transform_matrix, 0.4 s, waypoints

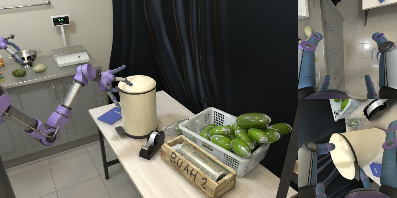R 759 -354 1097, 76 -31 -57, -5 85 -52, 110, tips 0 -64 179, 144 0 159, 0 65 179, -144 0 160. L 431 401 1232, 37 13 -92, 31 -95 -2, 195, tips 0 110 179, 110 0 179, 0 -110 179, -110 0 179. Camera -307 -1477 1812, 67 58 -46, 64 -77 -4
right matrix: -0.648 -0.050 0.760 0.759 -0.425 0.852 -0.307 -0.354 -0.632 -0.522 -0.573 1.097; gripper: 0.110; thumb: 0.000 -0.064 0.179; index: 0.144 0.000 0.159; middle: 0.000 0.065 0.179; ring: -0.144 0.000 0.160
left matrix: 0.878 0.306 0.369 0.431 0.275 -0.952 0.134 0.401 0.392 -0.017 -0.920 1.232; gripper: 0.195; thumb: 0.000 0.110 0.179; index: 0.110 0.000 0.179; middle: 0.000 -0.110 0.179; ring: -0.110 0.000 0.179

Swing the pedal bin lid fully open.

right matrix: -0.640 0.005 0.769 0.768 -0.364 0.879 -0.308 -0.361 -0.677 -0.477 -0.561 1.170; gripper: 0.109; thumb: 0.000 -0.065 0.179; index: 0.147 0.000 0.156; middle: 0.000 0.064 0.178; ring: -0.147 0.000 0.156
left matrix: 0.878 0.305 0.369 0.431 0.275 -0.952 0.134 0.401 0.392 -0.016 -0.920 1.232
